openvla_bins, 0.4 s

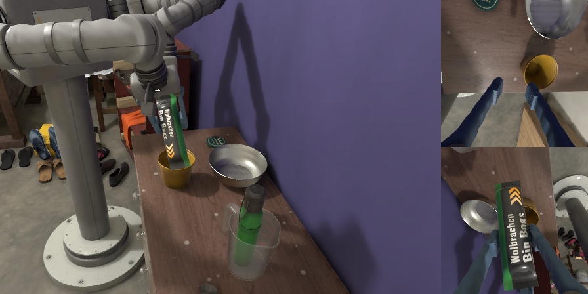R -125 -58 761, 10 57 81, -98 21 -3, 49. L -163 -131 986, 1 93 36, 28 34 -90, 42. Camera 673, 9 -82 -56

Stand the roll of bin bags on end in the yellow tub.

124 125 151 177 143 150 81 128 128 128 128 128 128 86
